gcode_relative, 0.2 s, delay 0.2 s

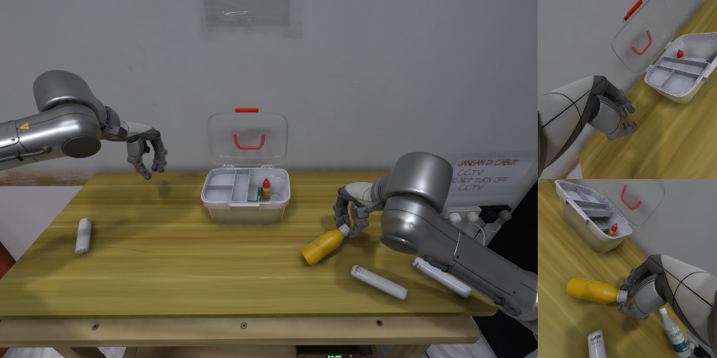R 567 -133 829, 0 0 -100, 93 36 0, 19, tips 16 32 134, 26 68 136, 6 66 134, -11 45 64. L 635 331 911, 0 0 -100, -96 27 0, 18, tips 16 -34 134, 25 -68 136, 6 -68 136, -11 -44 72. Base. Head 5 37. Camera 142 8 1275, 80 7 -60, 9 -100 0

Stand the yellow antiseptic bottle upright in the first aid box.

T1 G91 G1 X-11.5 Y29.6 Z11.5 A0.0 B0.0 C0.0 S3.3
T2 G91 G1 X0.0 Y0.0 Z0.0 A0.0 B0.0 C0.0 S17.7
